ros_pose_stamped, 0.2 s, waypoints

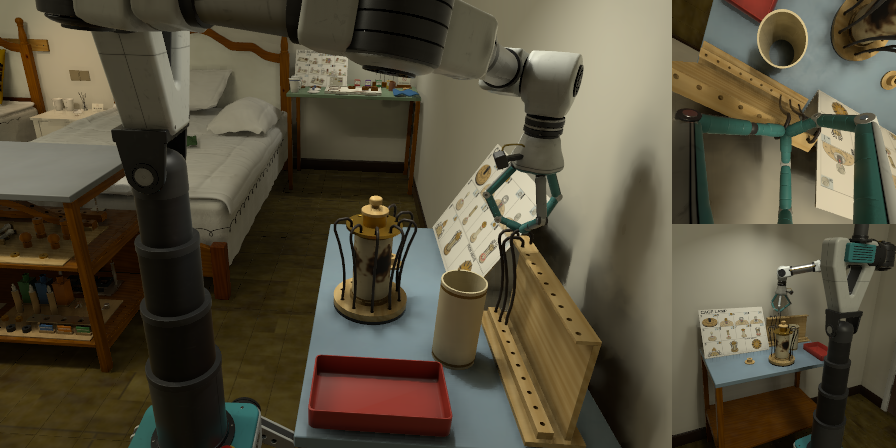R 668 -64 216, 1 4 -100, 6 100 4, 0, tips 0 -6 163, 4 6 165, -4 5 166. Base. Camera 338 -847 601, 0 91 -42, 100 2 2
pose: {position: {x: 0.6677, y: -0.0643, z: 0.2157}, orientation: {x: 0.031, y: 0.999, z: 0.018, w: 0.005}}
gripper: {position: 0.0002}
thumb: {thumb_x: 0.0000, thumb_y: -0.0056, thumb_z: 0.1631}
index: {index_x: 0.0040, index_y: 0.0058, index_z: 0.1654}
middle: {middle_x: -0.0043, middle_y: 0.0053, middle_z: 0.1655}
base: {forward: 0.0000, left: 0.0000, turn_left: 0.000}

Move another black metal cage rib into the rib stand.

pose: {position: {x: 0.6679, y: -0.0643, z: 0.2095}, orientation: {x: 0.032, y: 0.999, z: 0.016, w: 0.008}}
gripper: {position: 0.0207}
thumb: {thumb_x: 0.0000, thumb_y: 0.0124, thumb_z: 0.1510}
index: {index_x: -0.0167, index_y: -0.0095, index_z: 0.1469}
middle: {middle_x: 0.0176, middle_y: -0.0097, middle_z: 0.1474}
base: {forward: -0.0005, left: 0.0000, turn_left: 0.000}
